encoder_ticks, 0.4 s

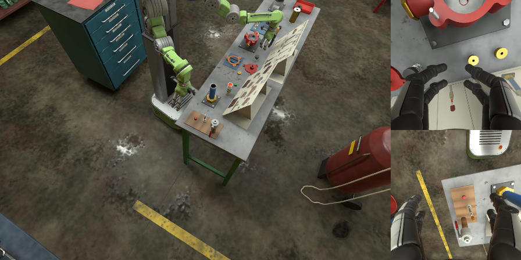R joints 27 -23 92 47 114 155 -3, 434 -377 215, 0 0 -100, 0 100 0, 126, tips 18 -74 147, 18 74 147, -18 74 147, -18 -74 147. L joints 37 28 19 50 41 -120 -92, 512 516 66, 0 0 -100, 12 99 0, 33, tips 18 25 147, 18 -24 146, -18 -25 147, -18 25 147. Torso joints 764. Base. Camera 942 -933 1261, -28 38 -88, 77 64 3
2357,1788,3092,2578,3343,3813,2010,126,18,-74,147,18,74,147,-18,74,147,-18,-74,147,2464,2371,2262,2619,2517,679,996,33,18,25,147,18,-24,146,-18,-25,147,-18,25,147,764,0,0,2048

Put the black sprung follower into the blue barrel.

2357,1788,3092,2578,3343,3813,2010,126,18,-74,147,18,74,147,-18,74,147,-18,-74,147,2410,2272,2343,2726,2606,537,767,22,18,21,146,18,-19,145,-18,-19,145,-18,20,146,764,0,0,2048
